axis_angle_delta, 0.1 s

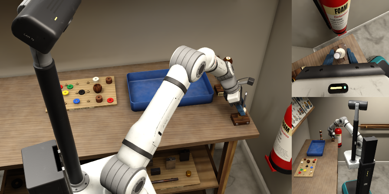R 691 273 75, 40 -27 -87, -57 -82 0, 42. Base. Camera -71 -582 1138, 25 69 -68, 93 -36 -2

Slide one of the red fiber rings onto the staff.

position: -1.1 0.7 1.0
base: 0.0 0.0 0.0
